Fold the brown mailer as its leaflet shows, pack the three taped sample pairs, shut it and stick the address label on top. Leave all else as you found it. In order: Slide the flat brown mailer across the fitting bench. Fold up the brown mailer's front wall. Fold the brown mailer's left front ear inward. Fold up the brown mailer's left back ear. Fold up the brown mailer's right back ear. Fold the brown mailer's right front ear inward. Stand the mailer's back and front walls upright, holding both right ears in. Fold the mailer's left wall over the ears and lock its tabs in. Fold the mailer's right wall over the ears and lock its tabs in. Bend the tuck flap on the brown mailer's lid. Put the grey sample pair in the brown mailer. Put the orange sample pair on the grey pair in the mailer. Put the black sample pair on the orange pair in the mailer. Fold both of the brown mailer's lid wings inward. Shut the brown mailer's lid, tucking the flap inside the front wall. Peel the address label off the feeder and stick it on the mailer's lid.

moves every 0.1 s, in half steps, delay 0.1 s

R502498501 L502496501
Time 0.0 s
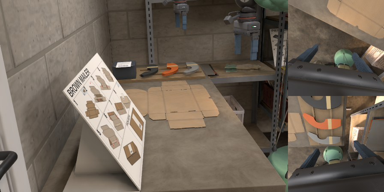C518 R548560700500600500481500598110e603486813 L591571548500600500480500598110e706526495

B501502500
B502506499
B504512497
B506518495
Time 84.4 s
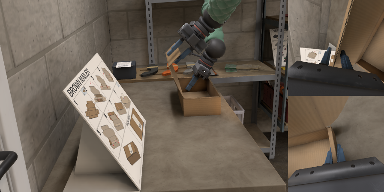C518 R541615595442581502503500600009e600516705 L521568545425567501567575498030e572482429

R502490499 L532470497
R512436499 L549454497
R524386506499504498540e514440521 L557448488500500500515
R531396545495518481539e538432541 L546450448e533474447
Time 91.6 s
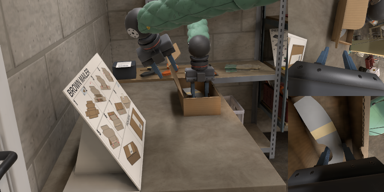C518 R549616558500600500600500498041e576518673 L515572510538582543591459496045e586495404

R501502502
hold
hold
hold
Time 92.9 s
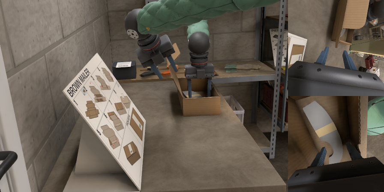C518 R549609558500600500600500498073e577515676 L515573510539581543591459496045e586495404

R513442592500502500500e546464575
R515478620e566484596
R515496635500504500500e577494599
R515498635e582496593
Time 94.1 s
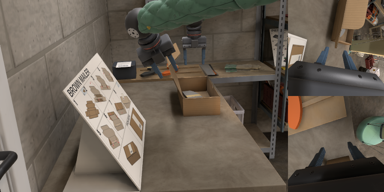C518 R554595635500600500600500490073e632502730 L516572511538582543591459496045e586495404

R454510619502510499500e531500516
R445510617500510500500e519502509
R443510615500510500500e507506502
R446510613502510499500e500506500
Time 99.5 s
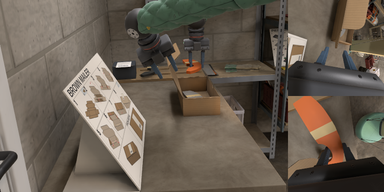C518 R554594601500600501600500494041e602504709 L515573510539582543591459496045e586494404

R487496363501496502500e397516390
R487496364501496502500e403514384
R488500366500496500500e415520387
R490518389e432528398
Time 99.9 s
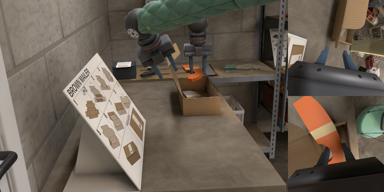C518 R550595572500600501600500496041e583507686 L515573510539582543591459496045e586494404

R493542421498498501500e455540421
R497566459e476548451
R500572492e491544474
R504568505
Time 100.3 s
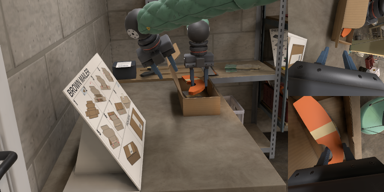C518 R549605557501600500600499498041e577514675 L515573510539582543591459496045e586494404

R502552506501500502500
R503532503
R502514501
hold
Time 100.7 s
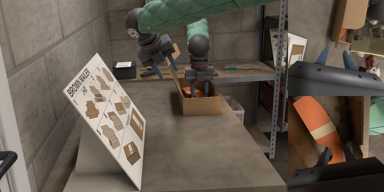C518 R549615557500600500600500498041e576519673 L515572510538582543591459496045e586494404

hold
hold
R501500502500500500514
hold
hold
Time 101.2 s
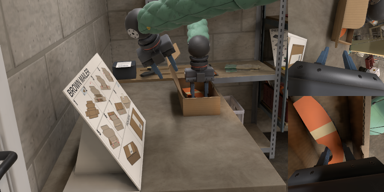C518 R549615557501600500600499498041e577519673 L516572510538582543591459496045e586494404

hold
R502488501
R502442501
R502398508500500500518
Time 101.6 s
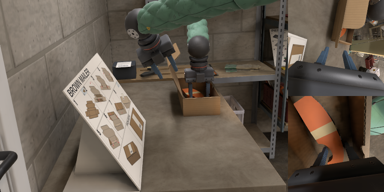C518 R549614557500600501600500498055e577517674 L515573510539582543591459496045e586494404

R507396540
R513424575500502500500e535454567
R516460610
R516484624500504500500
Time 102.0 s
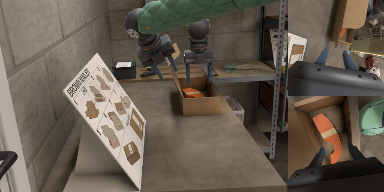C518 R550596568500600500600500497073e584506688 L516573510538582543591459496045e586495404

R517494636
R517496634500504500500e583492591
R515496631500504500500e586486586
R515496629
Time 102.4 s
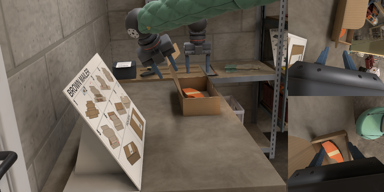C518 R553595595500600500600500495073e603504709 L516572510538582543591459496045e586494404

R512498634502504499500
R503498632502504499500
R485498625500506500500e574492550
R464500624500506500500e558492536
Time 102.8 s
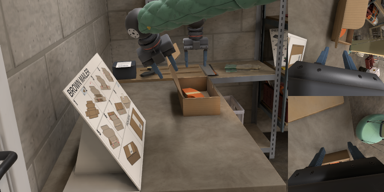C518 R554595623500600500600500492073e624502725 L516572510538582543591459496045e586495404

R443502609500506500500e530500517
R426506599502508499500e505504503
R412506593502508499500e483502490
R404506589502508499500e468504482
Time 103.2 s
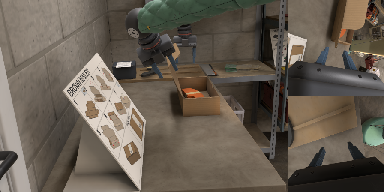C518 R543596644500600500599500487073e630502728 L516572511538582543591459496045e586495404

R403506585501508502500e463506479
R403506585501508502500
R404506587501508502500
R408504580501508502500
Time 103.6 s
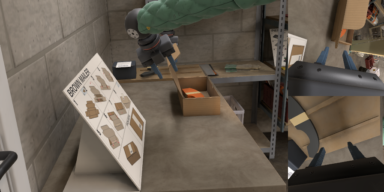C518 R520598666501600500598499481073e625503725 L515573511538582543591459496045e586495404

R433504558502506501500
R460500534
R482496511
R496496501
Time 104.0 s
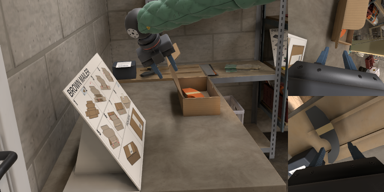C518 R508600677501600500597499478073e620504723 L515573511539582543591459496045e586495404

hold
hold
hold
hold
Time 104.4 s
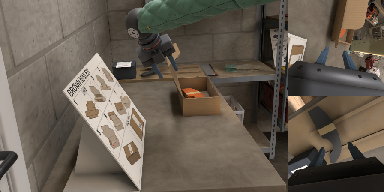C518 R507600677500600500597500478073e620504722 L516572511538582543591459496045e586494404

hold
R501496498
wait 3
R503526497
R503554495500498500500e469524478
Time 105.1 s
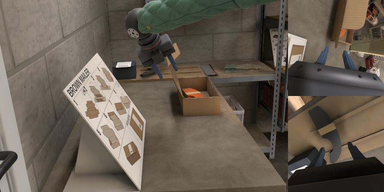C518 R507602677500600500597500478073e619505722 L516572511538582543591459496045e586494404

R505562495e471526477
R501544496e476522480
R504528499
R504514499
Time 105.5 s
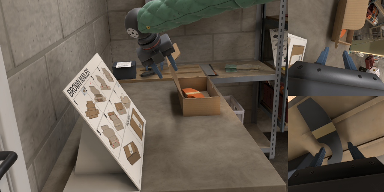C518 R507613677500600500598500478073e617508720 L515573511539582543591459496045e586494404

hold
hold
R501496498500500500460
R502498499500500500460
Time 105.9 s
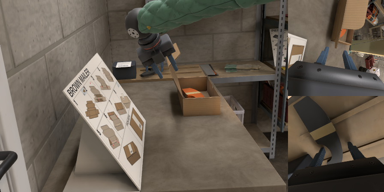C518 R507613677500600500598500478067e617509720 L516572511538582543591459496045e586494404

R502498499500500500460
R504496499500500500460
R503496497500500500490
R501496498500500500490
R501494498500500500490
R501482498
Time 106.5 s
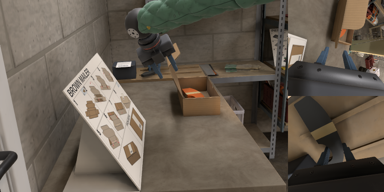C518 R507614677500600500598500479041e617509720 L516572511538582543591459496045e586494404

R501464498
R504442499
R504430499
R502436499
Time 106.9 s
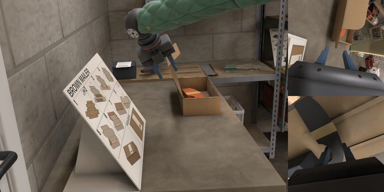C518 R507604677500600500598500478041e619505722 L515572511538582543591459496045e586494404

R501452498
R501474498
hold
hold
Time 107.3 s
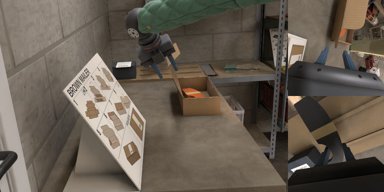C518 R507598677500600500598500479041e620504722 L515572511538582543591459496045e586494404

hold
hold
hold
R504494499
R504494499
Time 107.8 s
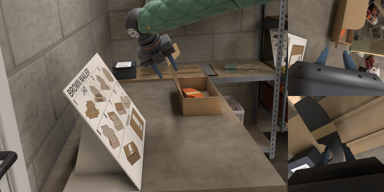C518 R507599677500600500598500479041e620504722 L516572511538582543591459496045e586494404

hold
hold
R542490464501496502500
R583488425501494502500e518496512
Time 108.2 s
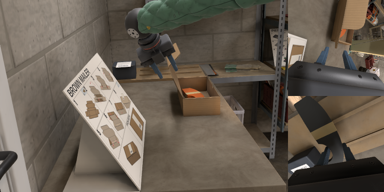C518 R510598674500600500598500480041e622503724 L515573511539582543591459496045e586494404

R603486409500492500500e520492513
R605484407499492498500e512498507
R602486410499494498500e507500504
R601490408500494500500e505500503
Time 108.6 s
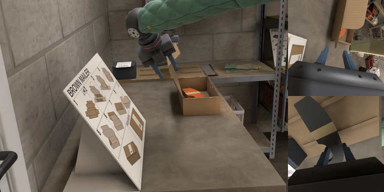C518 R531596655500600500599500485041e629501728 L516572510538582543591459496045e586494404

R597492409500492500500e498504499
R593486402500492500500
R582488390499492498500
R564490380499492498500
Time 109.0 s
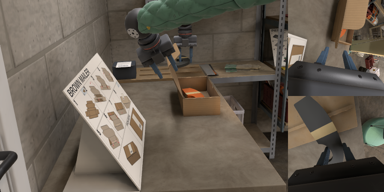C518 R548595638499600500599501489041e630502728 L515572511539582543591459496045e586495404

R538492373e415508447
R516494369500496500500e398506431
R499494363500496500500e388506419
R492496367500496500500e393514413
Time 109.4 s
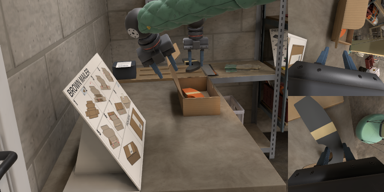C518 R554594608500600501600500493041e610503715 L515572510539582543591459496045e586494404

R488496368e395516405
R488496368501496502500e400516401
R488494368e404514392
R488496368498496501500e411514390
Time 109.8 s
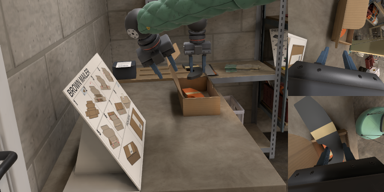C518 R551594581500600501600500496041e590505696 L515573510539582543591459496045e586494404

R488506375e422522391
R489522393498498501500e437532399
R494548433e459538426
R500568477
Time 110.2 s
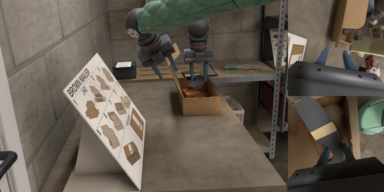C518 R549600558501600500600499497041e577510676 L515573510539581543591459496045e586494404

R503566503
R504552507
R501532504
R502514501
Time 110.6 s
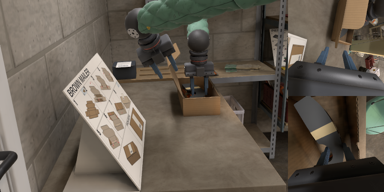C518 R549611558500600500600500497041e577516675 L516572510538582543591459496045e586494404

R502502499
hold
hold
hold
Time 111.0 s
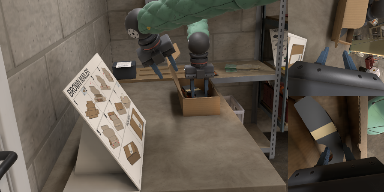C518 R549612558500600500600500497041e577517675 L516572510538582543591459496045e586494404

R503500503500498500514
hold
hold
R501500502
R501490502
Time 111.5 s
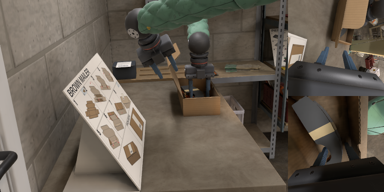C518 R549612558500600500600500498055e577517675 L516572510538582543591459496045e586494404

R501446502
R503402510500500500490
R505404548e521448546
R507442593e543460573
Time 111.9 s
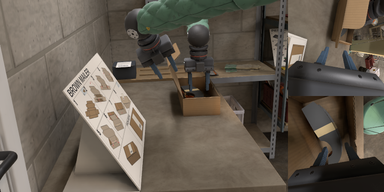C518 R549599559500600500600500498055e579509680 L515573510539581543591459496045e586494404

R507470623
R507484629
R507490631500502500500
R506490627e576490581
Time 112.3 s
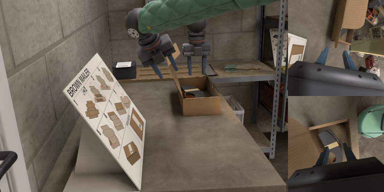C518 R550594585500600500600500498045e595504702 L516572510538582543591459496045e586494404

R504488626499500498500e580486578
R494482622496502495500e580490571
R468470594486504485500e557498547
R433452564473508476500e524498518
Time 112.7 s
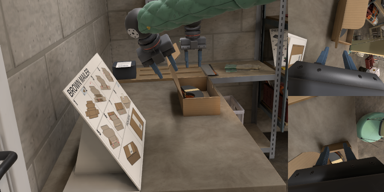C518 R549591610502600497600497497045e613502717 L516572510538582543591459496045e586494404

R409440530462508469500
R399434509459510466500
R400434490459510466500
R405434481460510468500
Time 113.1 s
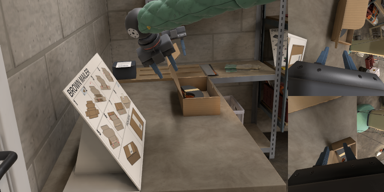C518 R533581617521594474597477494045e612502717 L515572511538582543591459496045e586495404

R444456470476506480500
R480480466490502493500
R499492473
hold
